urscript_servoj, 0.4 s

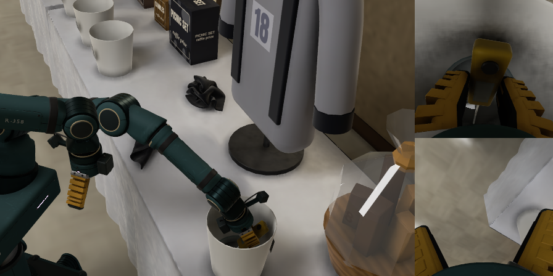R joints -28 18 1 101 -19 72 36, 463 -45 406, 0 0 -100, 0 100 0, 87. L joints -4 68 -3 52 -45 47 -118, 789 184 129, 36 25 -90, 57 -82 0, 31. Torso joints 95. Camera 957 -721 1219, -24 73 -64, 94 34 3
servoj([-0.4837, 0.3059, 0.0193, 1.7633, -0.3269, 1.2624, 0.6325]) # right
rq_move(1) # right
servoj([-0.0738, 1.1922, -0.0585, 0.9139, -0.7870, 0.8158, -2.0533]) # left
rq_move(164) # left
set_torso([0.095])

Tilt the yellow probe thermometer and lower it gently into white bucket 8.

servoj([-0.0712, 1.2031, -0.0606, 0.9107, -0.7889, 0.8080, -2.0489]) # left
rq_move(106) # left
